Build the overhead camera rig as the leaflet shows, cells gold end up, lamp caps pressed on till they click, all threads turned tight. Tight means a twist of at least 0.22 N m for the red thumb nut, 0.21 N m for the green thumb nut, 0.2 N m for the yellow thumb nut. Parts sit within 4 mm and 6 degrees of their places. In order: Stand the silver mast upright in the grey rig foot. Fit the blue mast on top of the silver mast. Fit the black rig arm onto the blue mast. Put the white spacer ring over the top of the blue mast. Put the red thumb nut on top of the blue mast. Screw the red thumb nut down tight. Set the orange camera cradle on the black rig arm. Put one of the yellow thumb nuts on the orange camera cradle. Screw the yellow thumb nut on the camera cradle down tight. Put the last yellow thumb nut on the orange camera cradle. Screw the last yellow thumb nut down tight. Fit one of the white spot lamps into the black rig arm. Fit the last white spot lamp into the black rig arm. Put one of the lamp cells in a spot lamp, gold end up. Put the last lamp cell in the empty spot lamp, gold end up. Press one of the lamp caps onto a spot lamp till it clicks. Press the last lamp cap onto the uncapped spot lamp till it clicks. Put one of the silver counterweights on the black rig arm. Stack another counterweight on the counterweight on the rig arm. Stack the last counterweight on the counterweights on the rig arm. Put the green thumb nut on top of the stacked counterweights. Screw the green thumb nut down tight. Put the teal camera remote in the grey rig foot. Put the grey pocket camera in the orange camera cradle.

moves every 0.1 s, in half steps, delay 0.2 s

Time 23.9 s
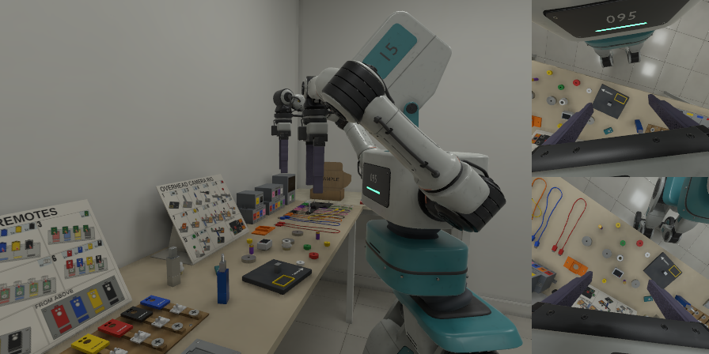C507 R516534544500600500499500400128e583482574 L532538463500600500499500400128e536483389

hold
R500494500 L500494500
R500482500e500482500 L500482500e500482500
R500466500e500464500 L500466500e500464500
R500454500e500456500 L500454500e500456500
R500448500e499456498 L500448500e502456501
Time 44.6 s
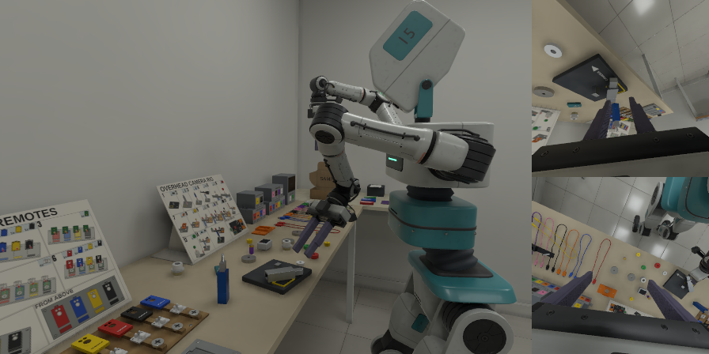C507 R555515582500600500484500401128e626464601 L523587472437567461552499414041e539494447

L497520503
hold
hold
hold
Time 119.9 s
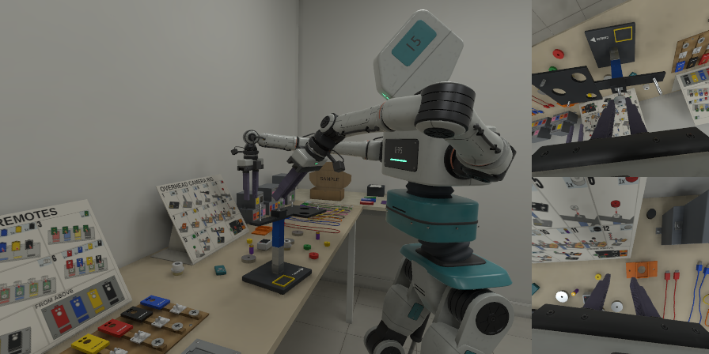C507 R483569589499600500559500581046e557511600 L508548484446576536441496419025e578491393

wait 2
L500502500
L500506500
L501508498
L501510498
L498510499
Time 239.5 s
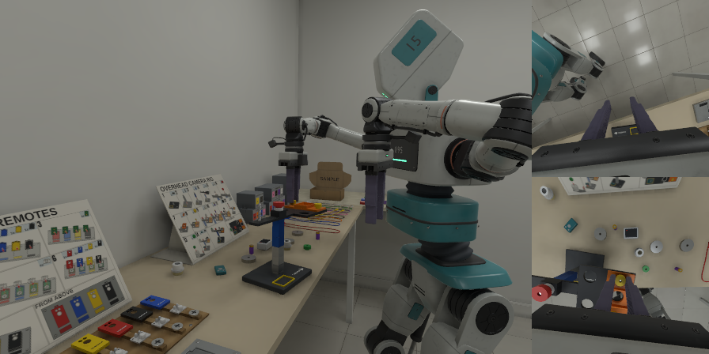C507 R523559523498600496566504575023e558491593 L566554440501600500440500420045e598499373

R500500500497604497500
R500500500499590498500e507480496
R500498500500516500500
R500498500501438502500
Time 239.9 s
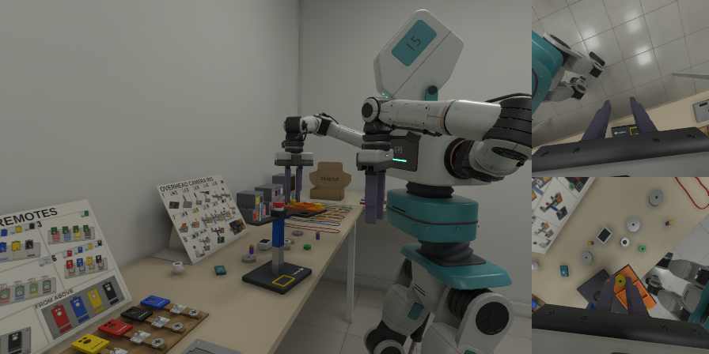C507 R523559523498600496600502507024e559488592 L566554440501600500440500420045e598499373

R500500500501402502500
R500502500501394504500
R500500500503394505500
R500500500503396505500
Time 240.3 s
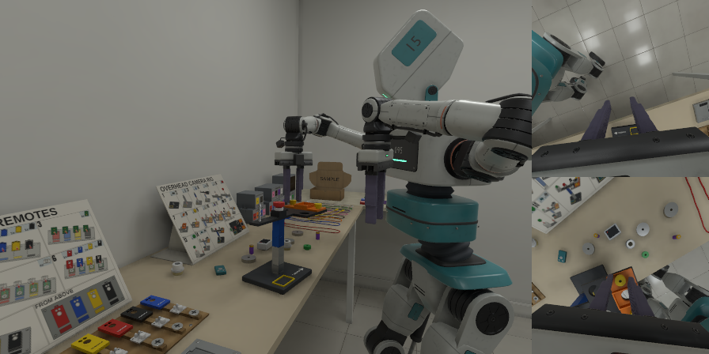C507 R523559523498600496587503549034e559489592 L566554440501600500440500420045e598500373

R500500500503396505500
R500500500501394502500e498508501
R500500500501394502500
R500500500503396505500
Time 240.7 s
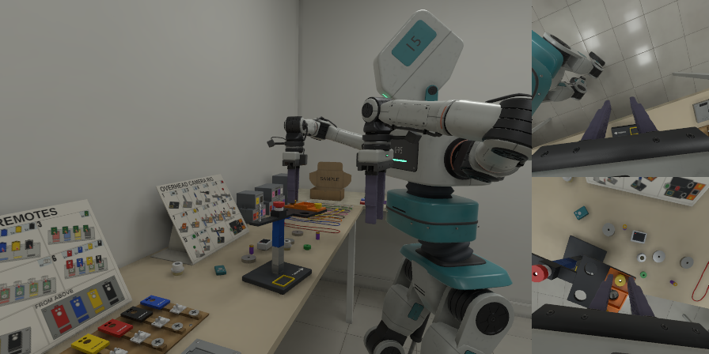C507 R523559523498600496525504597034e558493593 L566554440501600500440500420045e598500373

R500500500503396505500
R500500500501394504500
R500500500501394504500
R500500500503396505500
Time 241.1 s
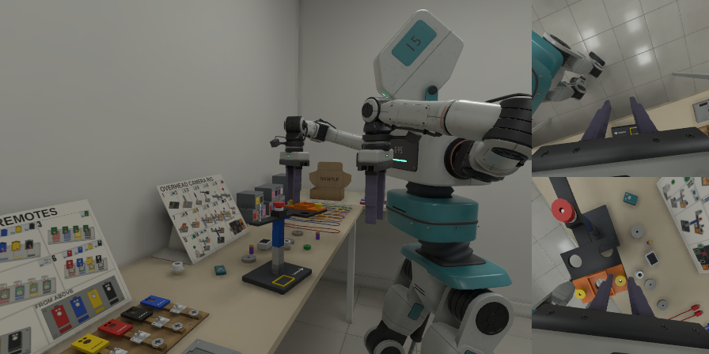C507 R523559523498600496448502585034e557495593 L566554440501600500440500420045e598500373

R500500500503396503500e498506499
R500500500503394503500
R500500500501394504500
R500500500501394504500
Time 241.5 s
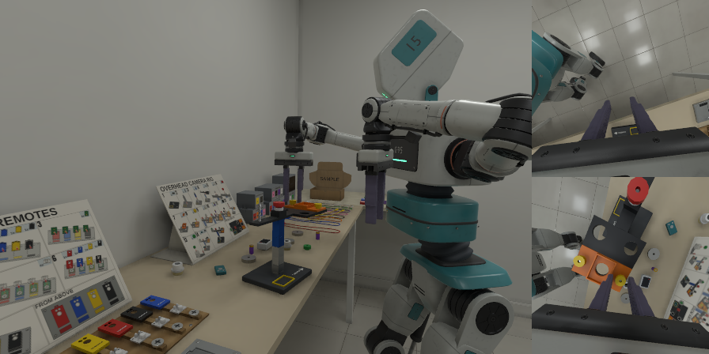C507 R523559523498600496402499522034e556498593 L566554440501600500440500420045e598500373

R500500500503396503500
R500500500503396503500e499502498
R500500500501394504500
R500500500501394504466
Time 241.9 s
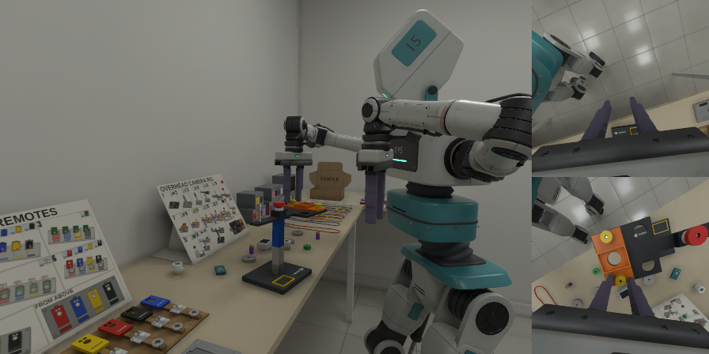C507 R523559523498600496417497445034e555501593 L566554440501600500440500420045e598500373

R500500500503396505500
R500500500503410503500
R500500500502484501500
R500502500499564498500
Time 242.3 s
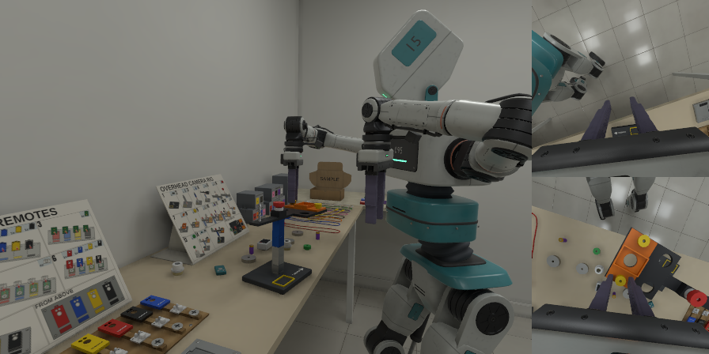C507 R523559523498600496480496402033e555502594 L566554440501600500440500420045e598500373

R500502500497598495500e504484501
R500500500499604496500
R500500500499606496500
R500500500499606496500
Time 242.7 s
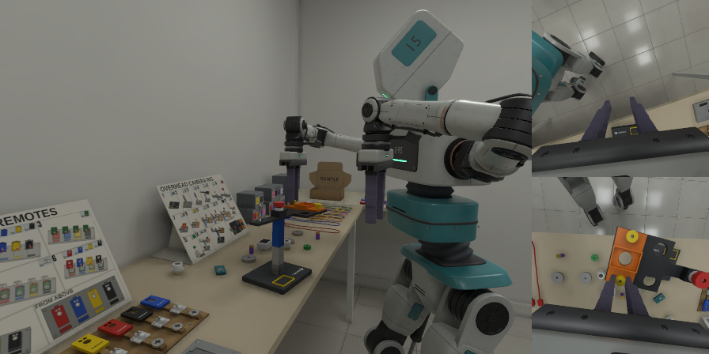C507 R523559523498600496440496420022e555501593 L566554440501600500440500420045e598500373

R500502500497606495500
R500502500497606495500
R500500500499604496500
R500500500499604496500
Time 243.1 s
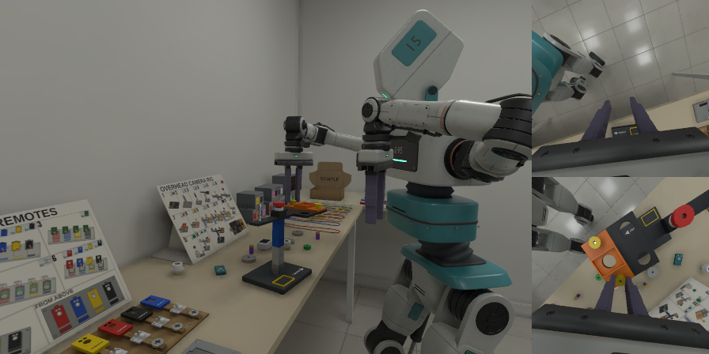C507 R523559523498600496401498488022e556499593 L566554440501600500440500420045e598500373

R500500500497606495500e504482499
R500500500497606495500
R500500500499606496500
R500500500499604498500
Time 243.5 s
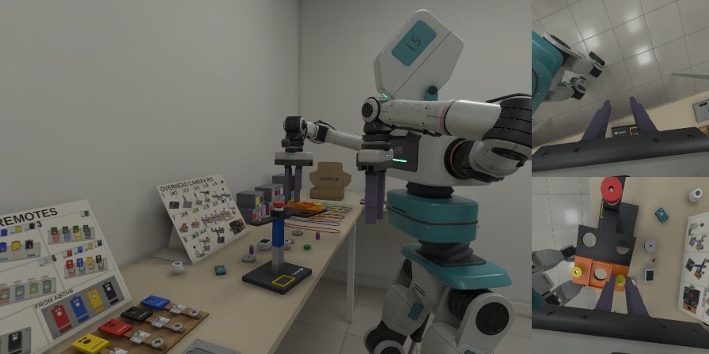C507 R523559523498600496422501563022e556497593 L566554440501600500440500420045e598500373

R500500500497604497500
R500500500497606495500
R500500500497606495500
R500500500497606497500e506482500
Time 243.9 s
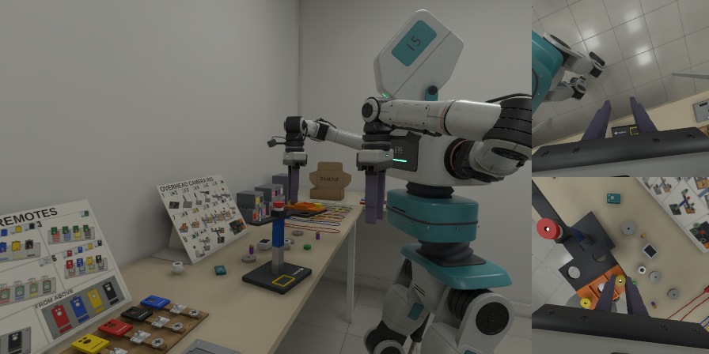C507 R523559523498600496491504600022e557495593 L566554440501600500440500420045e598500373

R500500500497606497500
R500500500497604495500
R500500500497604495500
R500500500497606495512
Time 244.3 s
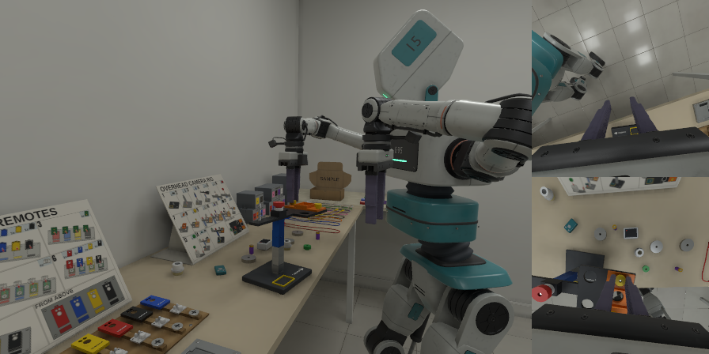C507 R523559523498600496566504575022e558491593 L566554440501600500440500420045e598500373

R501500498499606496500
R501500498499598498500e507478496
R500500500499560498500
R500500500498520499500
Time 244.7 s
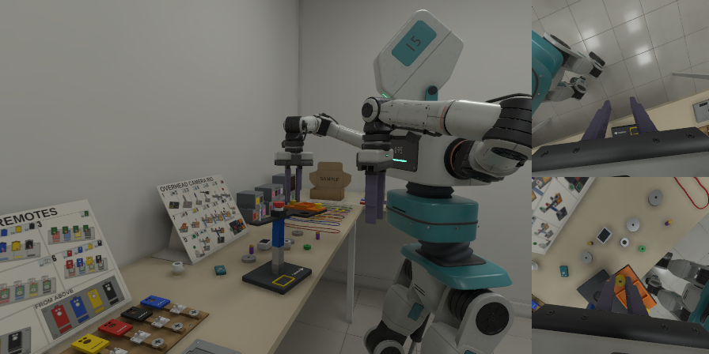C507 R523559523498600497600502506022e559489592 L566554440501600500440500420045e598500373

hold
R499500502500500500500
R500500500
hold
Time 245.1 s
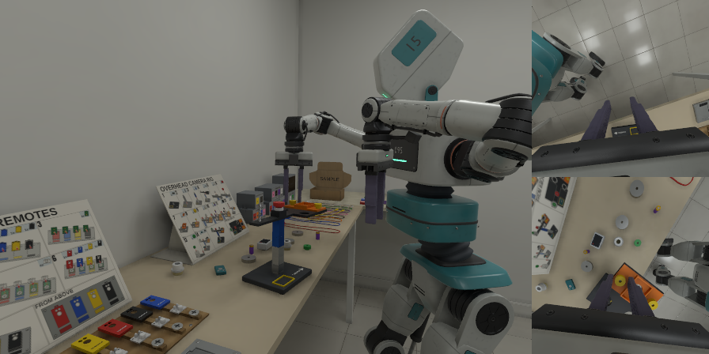C507 R523559523498600496599502488034e560487592 L566554440501600500440500420045e598500373

hold
R500500500501456502500
R500500500503410505500
R500500500503396503500
R500500500501396502500
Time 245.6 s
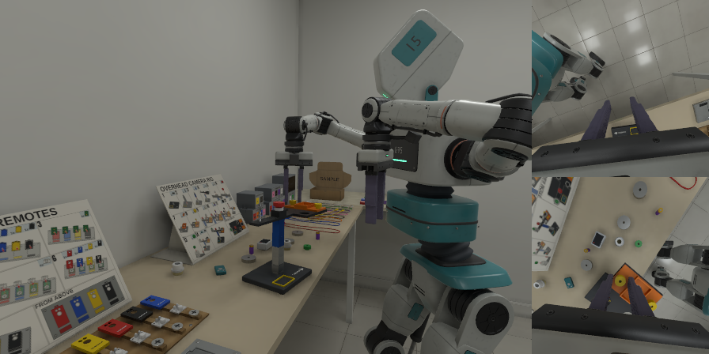C507 R523559523498600496600502501034e559487592 L566554440501600500440500420045e598500373

R500500500501394504500
R500500500503394505500e497512503
R500500500503394505500
R500500500501396504500
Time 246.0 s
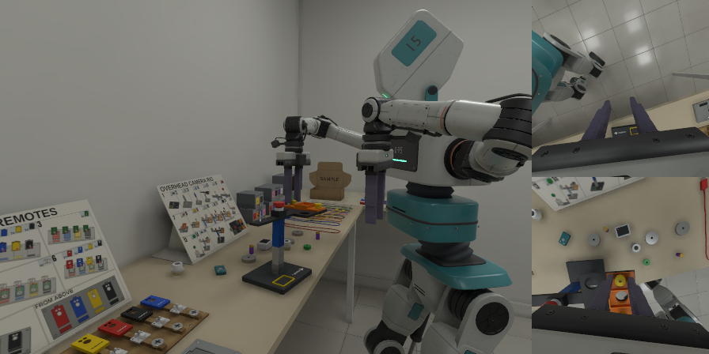C507 R523559523498600496569504573034e558492593 L566554440501600500440500420045e598500373

R499500502501396504500
R500500500503394503500e498510501
R501500498503394503500
R501500498503396505500
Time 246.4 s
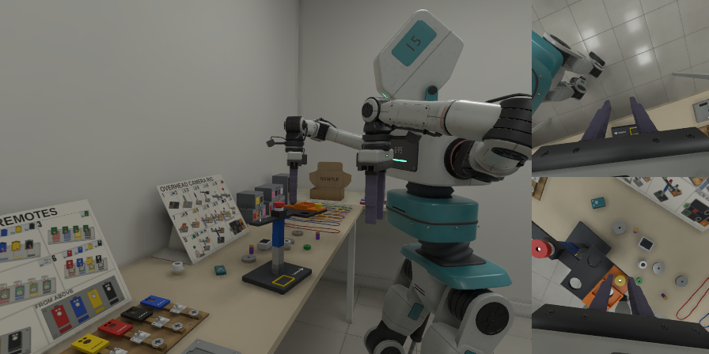C507 R523559523498600496496504600034e557495594 L566554440501600500440500420045e598500373

R499500502501396504500
R499500502501394504500e499506502
R500500500503394505500
R501500498503396503500
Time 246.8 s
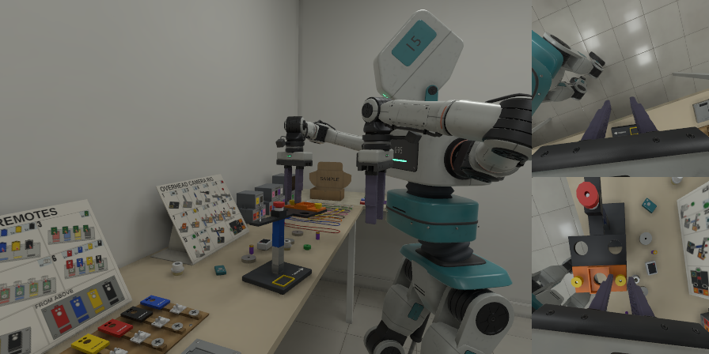C507 R523559523498600496419501558034e556497594 L566554440501600500440500420045e598500373

R500500500503396503500
R499500502501394504500
R500500500501394504500
R500500500503396503500
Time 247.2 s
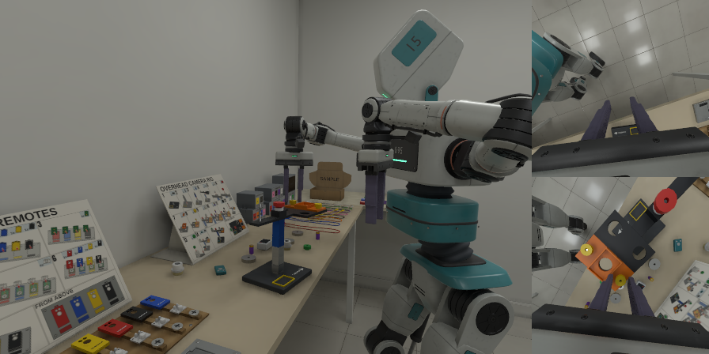C507 R523559523498600496400498492034e556499593 L566554440501600500440500420045e598500373

R500500500503396503500e499500498
R500502500503394505466
R500500500501394504500
R500500500501402502500
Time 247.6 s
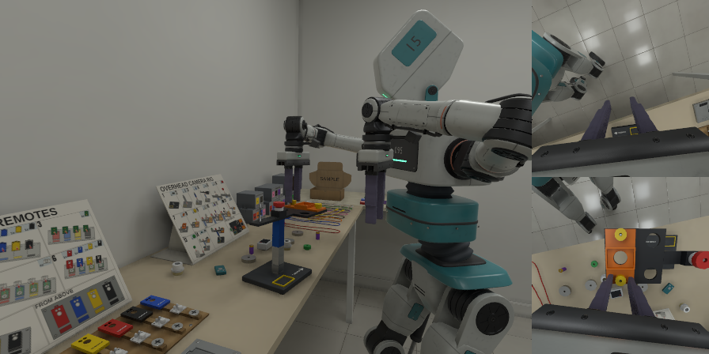C507 R523559523498600496445496417034e555501593 L566554440501600500440500420045e598500373

R500500500501440502500
R500500500
hold
R500500500500500500500
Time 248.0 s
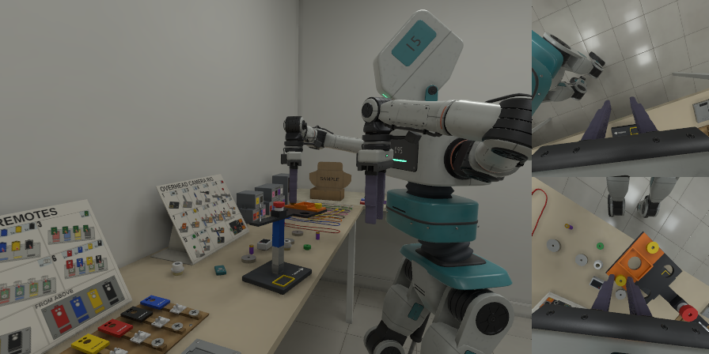C507 R523559523498600496498496400023e555503593 L566554440501600500440500420045e598500373

hold
hold
R500500500501544498500
R500500500499588496500
R499500502499604496500
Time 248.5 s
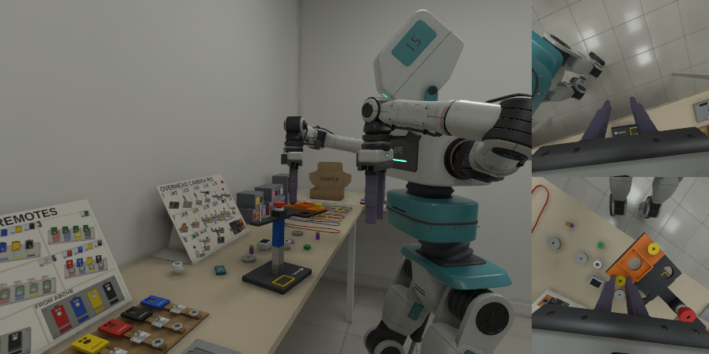C507 R523559523498600496494496400022e555503593 L566554440501600500440500420045e598500373

R499500502499606496500e504486501
R502500501497606495500
R502500501497604495500
R500500500499604496500
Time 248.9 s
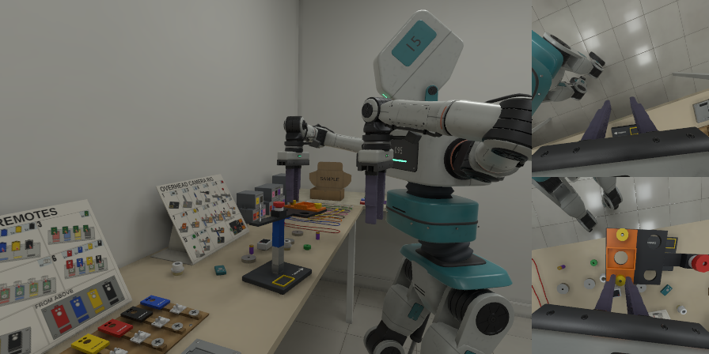C507 R523559523498600496425496434022e555501593 L566554440501600500440500420045e598500373

R500500500499606496500
R500500500497606495500e504484501
R502500501497606495500
R502500501497606495500
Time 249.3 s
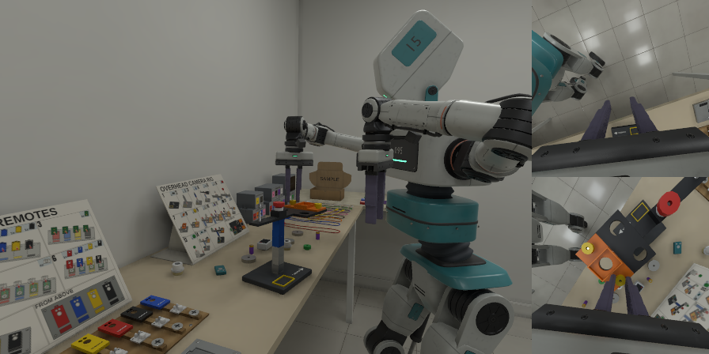C507 R523559523498600496400498508022e556500593 L566554440501600500440500420045e598500373

R500500500497604495500
R500500500497604495500
R500500500497606495500
R500500500497606495500e505482497
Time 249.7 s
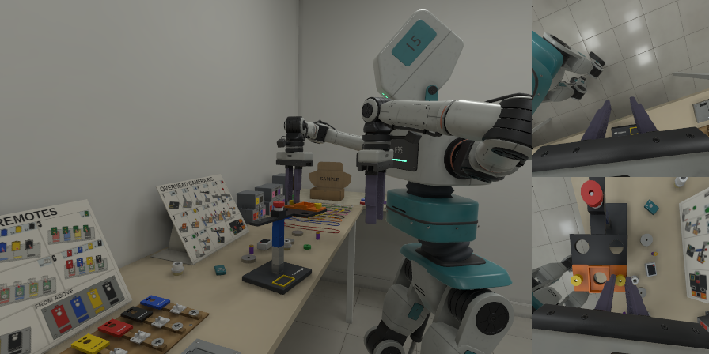C507 R523559523498600496444502583022e557496593 L566554440501600500440500420045e598500373

R500500500497608495500
R498498501499608498500
R498500501499608496500
R499500502497610495500
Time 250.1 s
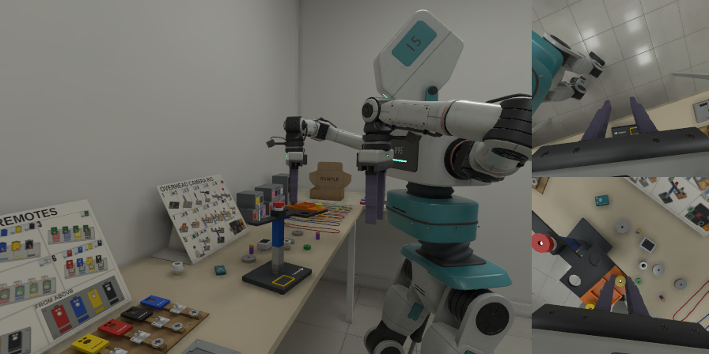C507 R523559523498600496510504599024e557494593 L566554440501600500440500420045e598500373

R500500500497608497500
R501500498499606496500e506480495
R499500498499608496500
R499502498497608497500
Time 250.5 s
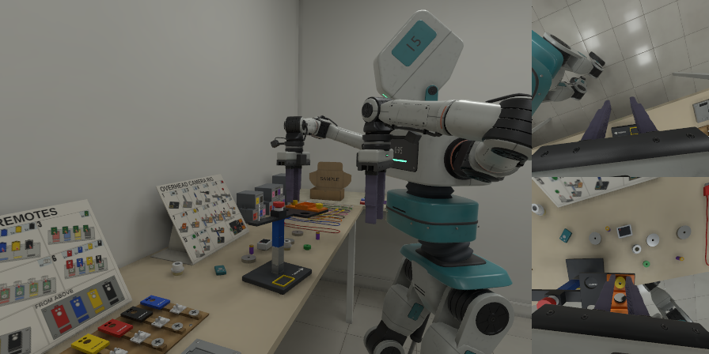C507 R523559523498600496578504562024e558491593 L566554440500600500440500420045e598500373

R499502498497600497500
R499500498499562498500
R496500499500524500500
hold
